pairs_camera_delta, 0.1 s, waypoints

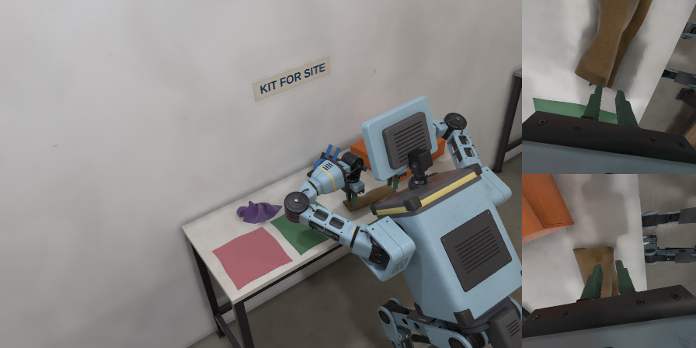R 592 50 1835, 13 82 56, 50 43 -75, 24. L 396 120 1780, 12 81 57, 48 46 -75, 24. Base. Camera 1213, -13 -82 -56

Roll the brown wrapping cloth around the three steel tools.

R: position x=+1 y=+7 z=+3 rotation rx=+0.0 ry=+0.2 rz=+0.3 grip=+1 | L: position x=+0 y=+4 z=+0 rotation rx=+0.2 ry=+0.0 rz=+0.4 grip=-3 | base forward=+0 left=+0 turn_left=+0.0
